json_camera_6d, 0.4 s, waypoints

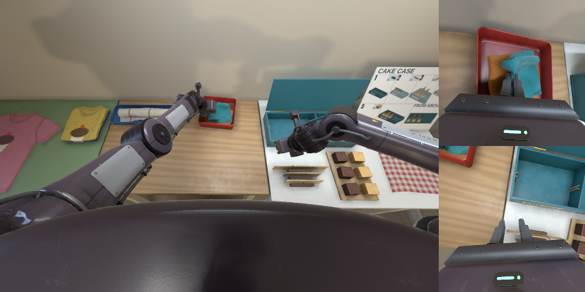R 252 1 671, 0 10 99, 97 -25 3, 30. L -34 -189 906, 41 2 91, 91 1 -41, 3. Base. Head 0 62. Camera 755, 0 -47 -88
{"right": {"position": [0.252, 0.001, 0.671], "rotation": [-0.253, -0.962, 0.101, 0.967, -0.252, 0.027], "gripper": 0.030}, "left": {"position": [-0.034, -0.189, 0.906], "rotation": [0.015, -1.000, 0.011, 0.914, 0.009, -0.406], "gripper": 0.003}, "base": [0.000, 0.000, 0.000], "head": [0.000, 1.082]}

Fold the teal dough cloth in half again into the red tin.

{"right": {"position": [0.252, 0.001, 0.671], "rotation": [-0.253, -0.962, 0.102, 0.967, -0.252, 0.027], "gripper": 0.030}, "left": {"position": [-0.034, -0.189, 0.906], "rotation": [0.016, -1.000, 0.012, 0.915, 0.010, -0.404], "gripper": 0.030}, "base": [0.000, 0.000, 0.000], "head": [-0.001, 1.081]}
